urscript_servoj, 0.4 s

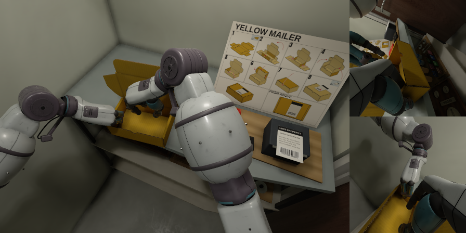R joints 46 18 -28 94 61 -87 -54, 691 -24 978, 18 3 -98, 3 100 4, 24, tips 22 28 153, 22 88 155, 9 55 93. L joints 32 28 -25 100 55 -64 -73, 706 119 901, 56 2 -83, -2 100 1, 0, tips 21 -49 153, 24 -76 154, 9 -54 90. Torso joints 558. Base. Camera 337 -177 1463, 58 9 -81, 14 -99 -1
servoj([0.8036, 0.3097, -0.4869, 1.6343, 1.0601, -1.5132, -0.9495]) # right
rq_move(205) # right
set_thumb([0.022, 0.028, 0.153]) # right
set_index([0.022, 0.088, 0.155]) # right
set_middle([0.009, 0.055, 0.093]) # right
servoj([0.5665, 0.4821, -0.4441, 1.7529, 0.9560, -1.1128, -1.2825]) # left
rq_move(255) # left
set_thumb([0.021, -0.049, 0.153]) # left
set_index([0.024, -0.076, 0.154]) # left
set_middle([0.009, -0.054, 0.090]) # left
set_torso([0.558])
set_base([0.000, 0.000, 0.0000])

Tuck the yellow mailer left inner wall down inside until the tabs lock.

servoj([0.8046, 0.3080, -0.4854, 1.6409, 1.0615, -1.5216, -0.9401]) # right
set_thumb([0.022, 0.027, 0.154]) # right
servoj([0.6258, 0.3945, -0.4546, 1.6546, 0.8195, -1.0930, -1.1862]) # left
set_thumb([0.023, -0.060, 0.148]) # left
set_index([0.026, -0.064, 0.151]) # left
set_middle([0.009, -0.053, 0.086]) # left
set_base([0.000, 0.000, 0.0001])
